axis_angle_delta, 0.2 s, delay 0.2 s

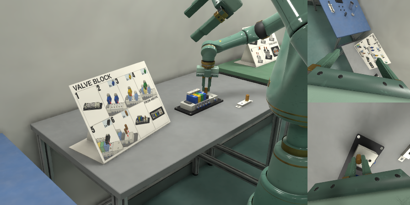R 434 -336 66, 1 0 -100, -98 -19 -1, 16. L 362 423 510, 72 2 -70, 36 -87 34, 110. Base. Camera 199 1201 624, 30 -87 -38, -95 -32 0

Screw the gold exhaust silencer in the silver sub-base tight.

right position: -0.1 0.0 0.0; rotation: 0.00 0.00 -1.00 51.8; gripper: 0.0
left position: 0.0 0.0 0.0
base: 0.0 0.0 0.0
